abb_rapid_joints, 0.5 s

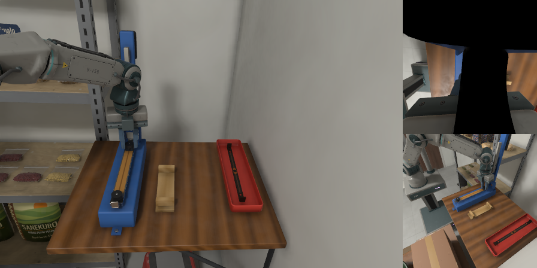R joints -25 44 28 74 -18 65 -45, 517 415 89, -1 5 -100, 99 15 -1, 25. Torso joints 469. Base. Camera 636 -306 575, 12 84 -53, 99 -10 7
MoveAbsJ [-24.8,44.2,28.3,74.2,-18.4,64.7,-45.3], vmax, fine, tool0;
g_MoveTo 25.5;
Set_torso [468.7];
Set_base [0.0,0.0,0.0];

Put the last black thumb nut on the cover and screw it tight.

MoveAbsJ [-33.6,41.1,14.4,76.1,-10.4,61.3,6.0], vmax, fine, tool0;
g_MoveTo 17.6;
Set_base [-0.2,0.0,0.0];
